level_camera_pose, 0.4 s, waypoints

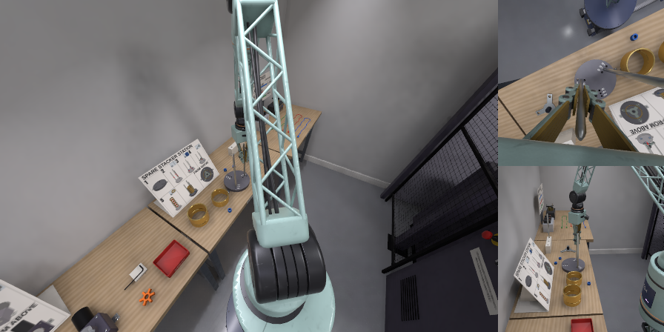R -31 715 803, 0 100 0, -91 0 -42, 11. Camera 908, 0 70 72, 100 0 0
R492679451500600500409500458011

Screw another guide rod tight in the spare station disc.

R492679451500600501403500524000
